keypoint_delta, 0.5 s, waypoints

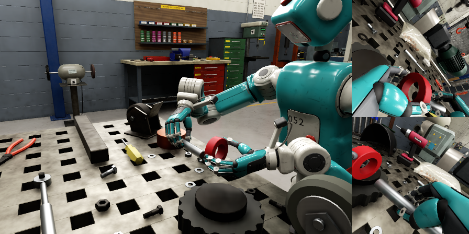R 21 208 515, 18 88 -43, -68 -21 -71, 12, tips 11 20 82, 14 43 83, 3 40 83, -8 38 80, -18 37 72. L 83 190 440, -76 -15 64, 64 -41 66, 47, tips 10 -3 82, 13 -59 83, 2 -62 83, -8 -59 80, -19 -56 72. Camera 315, 0 27 96, 100 -1 0

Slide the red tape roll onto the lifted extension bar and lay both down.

R473471508518488488533496504t502527486i499481491m500492496r500499499l501499500 L514459491493504492514503518t500469493i499518499m500512499r500505500
